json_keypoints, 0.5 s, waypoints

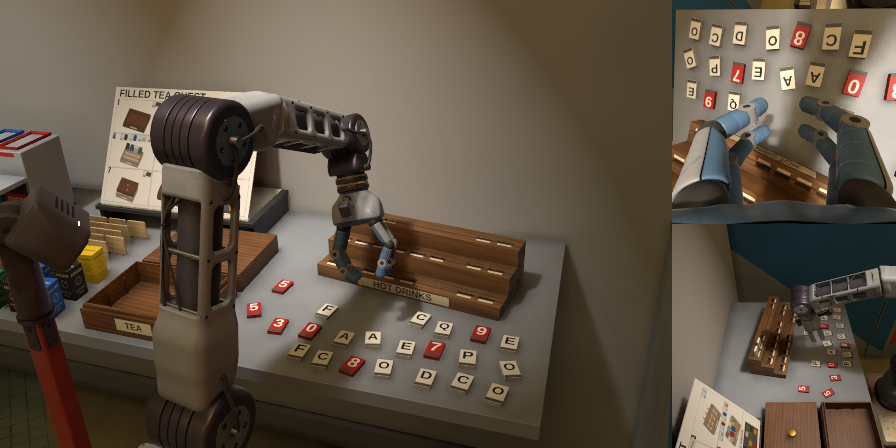R 676 -151 887, -33 -26 -91, -18 96 -21, 34, tips 18 -25 147, 18 25 147, -18 25 146, -18 -25 146. Base. Camera -333 -499 1510, 83 34 -44, 35 -94 -6
{"arm": {"points": [715.8, -119.2, 996.1, 680.8, -176.5, 893.1, 671.2, -124.5, 881.6], "thumb": [18.4, -25.0, 146.5], "index": [18.4, 25.1, 146.7], "middle": [-18.4, 24.8, 146.4], "ring": [-18.4, -25.1, 146.4]}, "base": [0.0, 0.0, 0.000]}

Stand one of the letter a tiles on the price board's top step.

{"arm": {"points": [723.3, -145.4, 908.3, 634.6, -200.3, 843.1, 620.0, -147.8, 841.5], "thumb": [18.4, -25.3, 146.1], "index": [18.4, 25.3, 146.7], "middle": [-18.4, 24.9, 146.3], "ring": [-18.4, -25.5, 146.4]}, "base": [0.1, 0.2, 0.000]}
